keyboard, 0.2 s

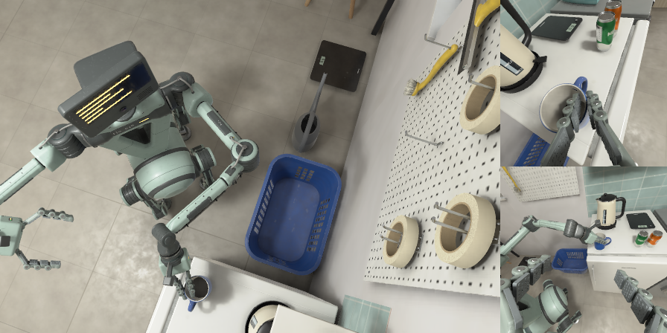R -482 999 65, 82 57 -7, -30 32 -90, 116. L -203 1250 -75, 18 72 -67, -97 0 -26, 12. Camera 2181, 0 97 26, 100 0 0

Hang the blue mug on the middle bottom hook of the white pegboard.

L> d1 r14 w2 x12
